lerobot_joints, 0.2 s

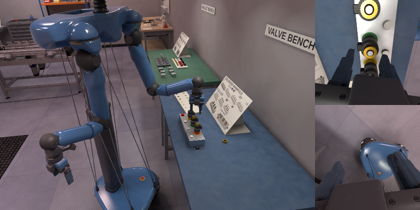R joints 97 -7 120 0 -113 0, 43 -513 152, 0 0 -100, -99 12 0, 94. L joints 2 14 100 0 -114 -75, 505 233 178, -1 0 -100, -95 -30 1, 48. Torso joints 845. Base. Camera 761 -950 959, -35 78 -52, 92 40 -3
{"right_j1.pos": 97.0, "right_j2.pos": -6.8, "right_j3.pos": 120.0, "right_j4.pos": -0.2, "right_j5.pos": -113.3, "right_j6.pos": -0.2, "right_grip.pos": 100, "left_j1.pos": 2.3, "left_j2.pos": 13.7, "left_j3.pos": 100.5, "left_j4.pos": -0.1, "left_j5.pos": -114.5, "left_j6.pos": -74.8, "left_grip.pos": 51, "t1.pos": 844.9, "forward.pos": 0.0, "left.pos": 0.0, "turn_left.pos": 0.0}

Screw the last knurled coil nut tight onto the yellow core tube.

{"right_j1.pos": 97.0, "right_j2.pos": -6.8, "right_j3.pos": 120.0, "right_j4.pos": -0.2, "right_j5.pos": -113.3, "right_j6.pos": -0.2, "right_grip.pos": 100, "left_j1.pos": 2.1, "left_j2.pos": 14.2, "left_j3.pos": 99.7, "left_j4.pos": 0.0, "left_j5.pos": -114.3, "left_j6.pos": -50.7, "left_grip.pos": 51, "t1.pos": 844.9, "forward.pos": 0.1, "left.pos": 0.1, "turn_left.pos": 0.0}
